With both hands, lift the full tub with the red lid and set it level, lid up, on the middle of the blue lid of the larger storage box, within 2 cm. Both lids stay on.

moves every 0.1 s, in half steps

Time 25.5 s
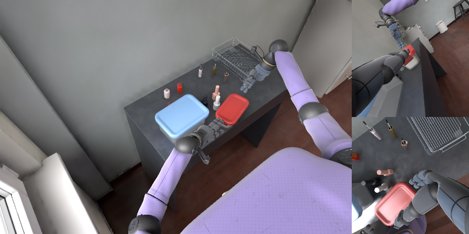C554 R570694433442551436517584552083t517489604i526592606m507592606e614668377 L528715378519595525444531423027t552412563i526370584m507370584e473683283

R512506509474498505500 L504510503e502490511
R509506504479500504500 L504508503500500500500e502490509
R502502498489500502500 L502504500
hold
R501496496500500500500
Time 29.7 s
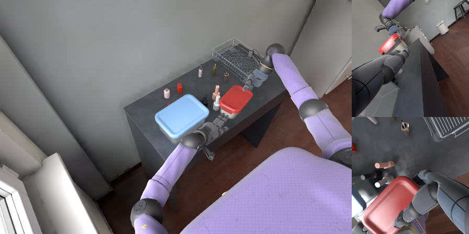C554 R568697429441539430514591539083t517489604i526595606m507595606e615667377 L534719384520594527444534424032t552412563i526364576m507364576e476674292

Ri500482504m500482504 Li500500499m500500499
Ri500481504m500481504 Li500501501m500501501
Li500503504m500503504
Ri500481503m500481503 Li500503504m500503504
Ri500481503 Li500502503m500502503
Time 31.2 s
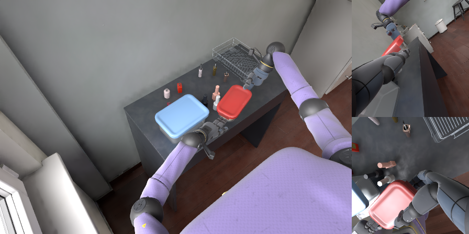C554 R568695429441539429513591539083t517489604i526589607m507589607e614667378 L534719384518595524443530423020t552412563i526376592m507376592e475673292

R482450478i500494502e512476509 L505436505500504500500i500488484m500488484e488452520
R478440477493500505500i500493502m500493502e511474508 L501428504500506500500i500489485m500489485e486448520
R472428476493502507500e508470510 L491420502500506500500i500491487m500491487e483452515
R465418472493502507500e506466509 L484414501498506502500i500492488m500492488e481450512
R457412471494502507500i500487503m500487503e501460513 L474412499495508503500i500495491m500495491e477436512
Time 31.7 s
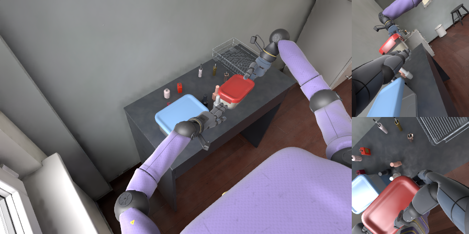C554 R565677427438540433516591539083t517489604i526596606m507596606e621658380 L528699384521594526440533427033t551412563i526364575m507364575e467661294

R449414469494502507500i500485503m500486503e497458514 L464416497495508503500i500496493m500496493e476440507
R437422467494502509500m500485503e487460514 L452428494495508505500i500499498m500499498e476456499
R427432467494504509500i500484503m500484503e473474513 L441440490493508505500i500502504m500502504e476468495
R417446465494504507500i500483503m500483503 L431458488493508505500i500504508m500504508
R410464461496504507500i500483503m500483503 L423474486493508507500i500505509m500505509
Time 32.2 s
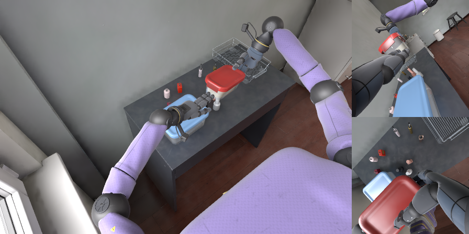C554 R549662422433539437518591537083t517489604i526595606m507595606e618649383 L510683382523594526436535432033t551412563i526363574m507363574e456652289

R405482458496502507500i500482503m500482503 L419492485491508506500i500505507m500505507
R403496457494502507500 L421506488493508507500i500504505m500504505
R403508457494504507500i500482503m500482503 L423522488493508507500i500503503m500503503
R407518458496504509500 L427530489493508507500i500501502m500501502
R414526460496502509500i500483503 L437534491493508505500
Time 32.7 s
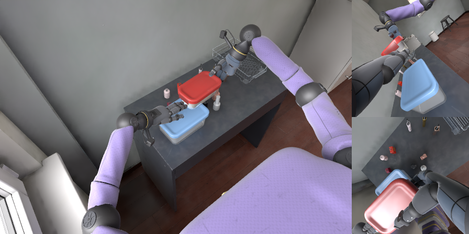C554 R528666416429539442520591536083t517489604i526590607m507590607e608652383 L485688379524594523431533436023t551412563i526373587m507373587e450657283

R422530461494502507500 L448532493495508505500i500499499m500499499
R432528463 L462530496495506505500i500497497m500497497
R441526467496500509500i500488502m500488502 L474524499495504505500
R451524471i500490502m500490502 L484520499497504504500
R459518473i500491502m500491502 L492514498i500493493m500493493
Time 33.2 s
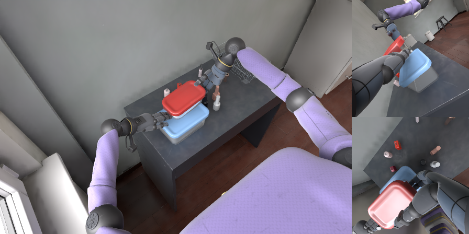C554 R516674413427539444521591536083t517489604i526587608m507587608e601657382 L473698377524595521427531439017t551412563i526379594m507379594e452659283

R470508477i500492502m500492502 L504504501i500492492m500492492
Ri500493501m500493501 Li500490490m500490490
Ri500493501m500493501 Li500489489m500489489
Ri500493501m500494501 Li500488487m500488487
Ri500493501 Li500488486m500488486
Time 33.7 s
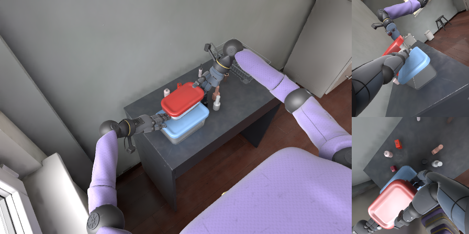C554 R515675413426539445521591536083t517489604i526591607m507591607e600658382 L471699377523595520427531438020t552412563i526376592m507376592e452660283

Ri500493501m500493501 Li500489486m500489486
R482494480 Li500489486m500489486
R482494480494496507500m500491502 Li500490487m500490487
Li500491486m500491486
Ri500488503 Li500491486m500492486
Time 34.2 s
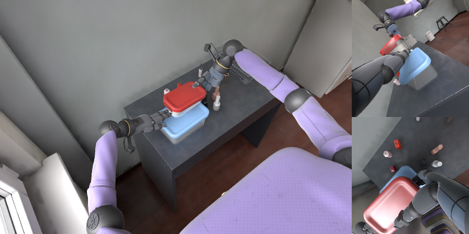C554 R515676413426539445522591536083t517489604i526595605m507595605e600658382 L472698377524595521428532439030t551412563i526366579m507366579e452660283

Ri500487503m500487503
Ri500486503m500486503 Li500496492m500496492
Ri500485503m500485503 Li500499498m500499498
Ri500484503m500484503 Li500503505m500503505
Ri500483503 Li500505508m500505508
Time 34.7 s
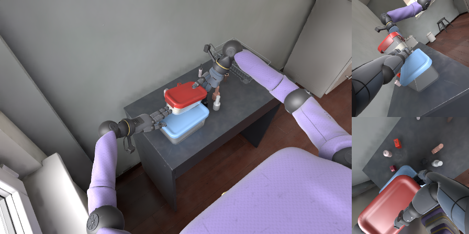C554 R515676412426539445522591535083t517489604i526596605m507596605e600658382 L472698377526594523428534439036t551412563i526361569m507361569e452660283

Rm500483503 Li500506509m500506509
Ri500482504m500482504 Li500505508m500505508
Li500505508m500505508
Ri500482503m500482503 Li500502504m500502504
Ri500483503 Li500500501m500500501
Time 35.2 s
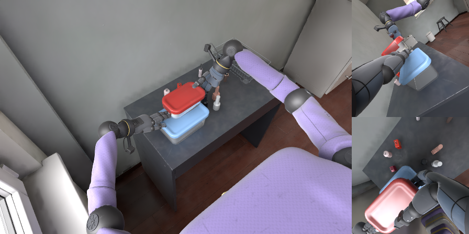C554 R515676413426539445522591536083t517489604i526591607m507591607e600658382 L471698377525594522428533439023t551412563i526374588m507374588e452660283

hold
Li500496496m500496496
Ri500487502
Ri500488502m500489502 Li500493492m500493492
Ri500490502 Li500491490m500492490
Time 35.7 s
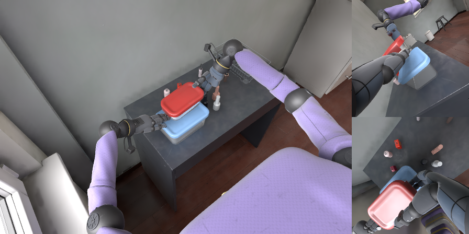C554 R515676413426539445521591536083t517489604i526588608m507588608e600658382 L471699377524595521427531439018t551412563i526378593m507378593e452660283

Ri500491501m500491501 Li500490489m500490489
R482496480i500492501m500492501 L518492504i500490488m500490488
R480506478i500492501m500493501 L516502501t499500501i500489487m500489487
R478518477i500493501m500493501 L514512501i500489487m500489487
R478526477i500493502m500493502 L512520500i500490487m500490487
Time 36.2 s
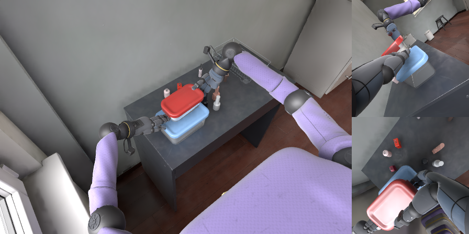C554 R515679412426539445522591536083t517489604i526590607m507590607e600659381 L471702376523595521427531439023t551412564i526374589m507374589e452661283

R480530479m500493502 L514524501t501500500i500491487m500491487
R482526480495496505500i500492502 L516524503t500500499i500492488m500492488e521500517
R483518482m500491502 L516518503t499500500i500493489m500493489
R485512483 L514514501498500502500t497499500i500493489m500494489
R487508485i500489502e492504498 L512510500t495498500i500495491m500495491
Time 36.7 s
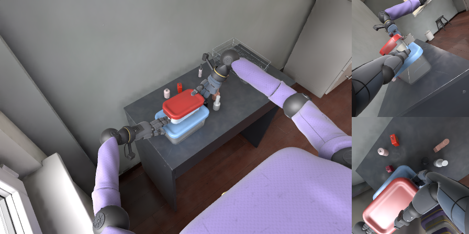C554 R514686412427540445522591535083t517489604i526593606m507593606e600663380 L470709376525595521428533439030t553413564i526367580m507367580e454663284

R487500485497498505500m500489502 L512504500t498499499i500497495m500497495
Ri500489502 Li500500499m500500499
R487496485 Li500499499m500499499
L514494503t501500500i500501502m500501502
Li500499499m500499499
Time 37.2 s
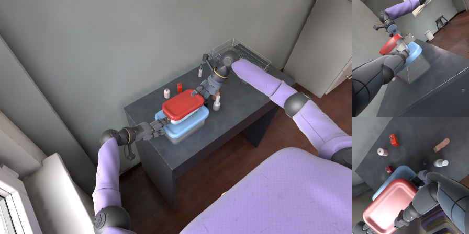C554 R514687412427540445522591536083t517489604i526591607m507591607e601662380 L470710376525595521428533439028t551412563i526368581m507368581e455664284

Li500499499m500499499
hold
Li500498498m500498498
R491494486i500492502m500492502 L512498502498500502500
R492494488497498504500 L508502500500500500500i500497495m500497496
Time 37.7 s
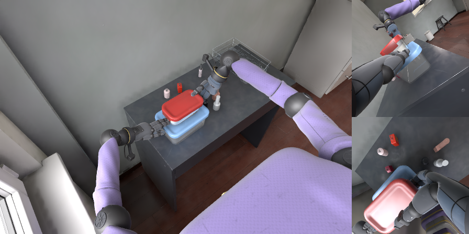C554 R515687412427540445522591536083t517489604i526591607m507591607e601662380 L470711376525594521428533439027t551412563i526369583m507369583e455664284

R496496491500498502500m500493501 L507500497i500498497m500498498
R499496496i500493501 L501496494i500498497m500499500
R504494501498500502500i500495501m500495501 L496492491m500501501
R511492506m500497500 L489488485i500499498m500501502
R520490514500500500500i500499500m500501500 L480484479i500499500
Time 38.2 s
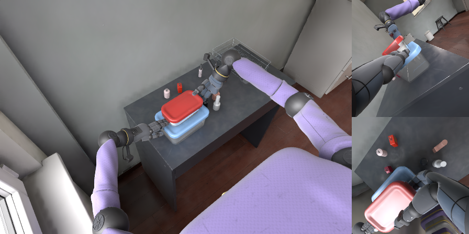C554 R516687413427540445523591535081t517489604i526585608m507585608e601662381 L468710374525594521428533439028t551412563i526368582m507368582e454664283

R523486519i500504499m500505499 L477478475i500501502
R521464517i500506499m500506499 L480458478i500502502
R520440514i500505499m500505499 L482438480
R520422514i500503499m500503499 L483422482e471466484
R516414511 L485418483e474462488
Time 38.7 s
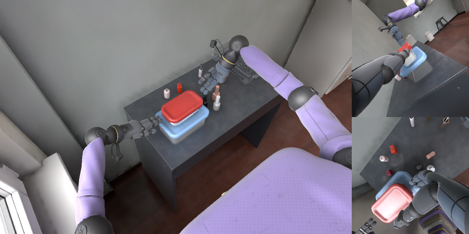C554 R522673418427540445523591535083t517489604i526591607m507591607e602656383 L462696369524595521428532439026t551412563i526370584m507370584e446660277

R514418509 L489424483e481466492
R513434507 L491438486e487474495
R509462504 L494462491
R502486500
R500496498
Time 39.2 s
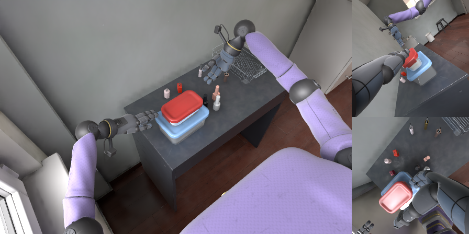C554 R524662420427540445523591535083t517489604i526592606m507592606e601649384 L460685367524595521428532439026t551412563i526370584m507370584e441654274

L502496498
hold
hold
hold
R500498498 L502498498
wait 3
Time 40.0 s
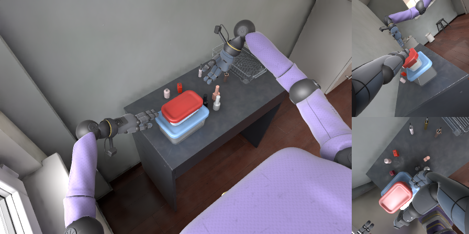C554 R524662420427540445523591535083t517489604i526592606m507592606e601649384 L461685368525595521428532439026t551412563i526370584m507370584e442654275

hold
hold
hold
hold
hold
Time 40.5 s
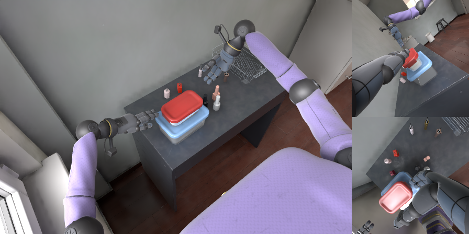C554 R524662420427540445522591535083t517489604i526592606m507592606e601649384 L461685368525595521428532439026t551412563i526370584m507370584e442654275

done
